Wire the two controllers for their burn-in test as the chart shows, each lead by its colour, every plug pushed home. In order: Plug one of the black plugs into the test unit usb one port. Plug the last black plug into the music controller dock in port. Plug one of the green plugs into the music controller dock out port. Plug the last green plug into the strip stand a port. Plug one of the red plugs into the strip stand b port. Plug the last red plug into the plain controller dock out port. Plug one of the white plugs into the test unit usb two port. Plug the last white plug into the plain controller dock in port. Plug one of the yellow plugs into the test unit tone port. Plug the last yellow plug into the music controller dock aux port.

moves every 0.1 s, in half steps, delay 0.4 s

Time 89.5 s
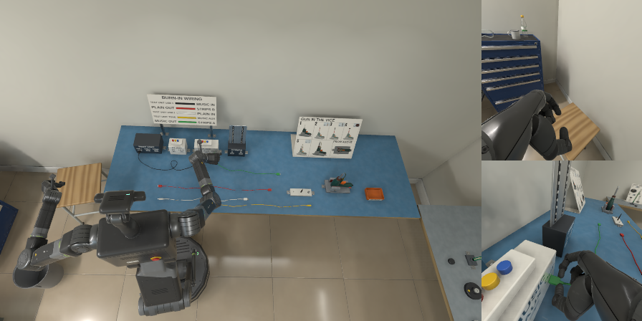C561 R474920493499588547600500502004t520532607i525558609m507545563r490543556l478542551e475878395 L253885424509577564599500486014t517473607i517432608m506457574r490460566l479461560e275855311

Rt502509495i502492495
R504500500499500502500t501505498i501496498 L520500504
Rt499500500i499500500 L547508516
Rt500499500i499501500 L574516526500506500500
Rt500498500i500502500 L588520532502518501500e515528522
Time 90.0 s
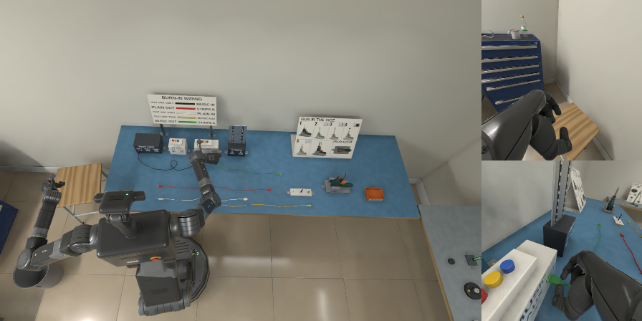C561 R474920493499588547600500503004t519532607i518558608m507545563r490543556l478542551e475878395 L253886424509577564599500486014t517473607i517432608m506457574r490460566l479461560e275855311

Rt501497500i500503500 L597522534503528499500e512520518
R500498500t500496500 L598524535503534499500e510518517
R501482492t499493501i499507500m500499504r500499504l501498502e514498498 L597522534504536500500e510518517
R503454479t498497499i499506499m500499506l501497503 L594522535504538500500
R503430462502498501500m500500506r500497504l501498505 L594522535503538499500
